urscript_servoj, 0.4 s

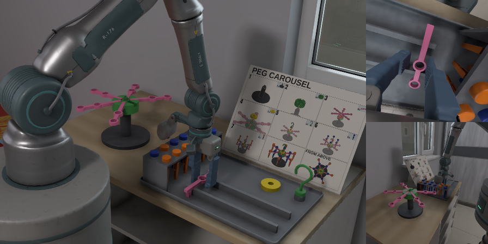R joints 29 47 118 1 16 -16, 435 -221 33, -1 1 -100, 22 97 1, 38. Torso joints 243. Base. Camera -744 -704 835, 82 37 -44, 43 -90 3
servoj([0.5019, 0.8272, 2.0512, 0.0117, 0.2709, -0.2876])
rq_move(148)
set_torso([0.243])
set_base([0.000, 0.000, 0.0000])

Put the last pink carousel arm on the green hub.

servoj([0.5022, 0.8306, 2.0499, 0.0132, 0.2684, -0.2891])
rq_move(202)
